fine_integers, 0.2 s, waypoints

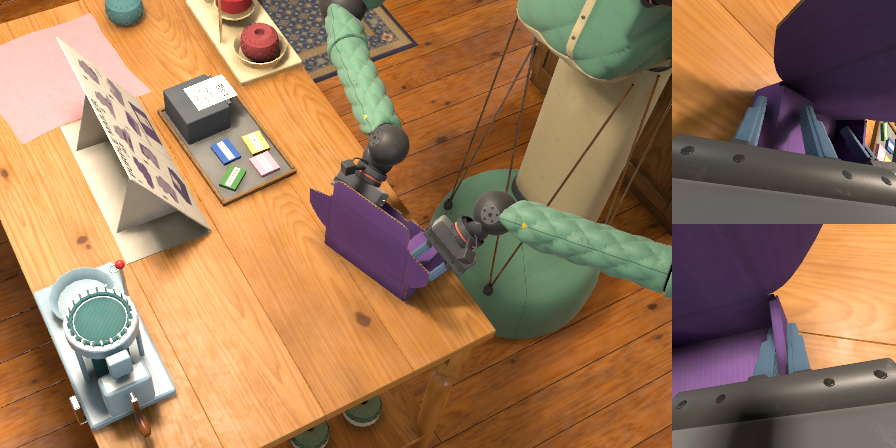R 753 4 34, 73 15 -67, 21 -98 1, 9. L 707 203 71, 68 -23 -69, 19 -86 47, 40. Base. Camera 1531 852 1641, -40 -43 -81, -79 61 6
75259,379,3360,-27801,-3011,-12412,904,70651,20293,7140,25343,5010,9567,4037,0,0,0

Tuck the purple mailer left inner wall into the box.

75271,467,2984,-27542,-2971,-12860,638,70805,20098,6743,26975,4539,9815,3553,-9,-9,-1
